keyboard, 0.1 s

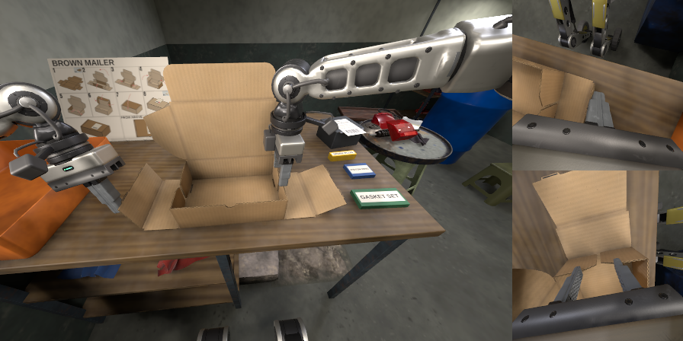R 62 290 319, 0 100 1, 10 1 -99, 57. L -295 299 221, 28 94 -22, -95 25 -16, 0. Base. Head -5 42. Camera 376, 0 67 74, 100 0 0

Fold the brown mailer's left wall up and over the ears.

L> d6 r6 k1 q1 l2 z14
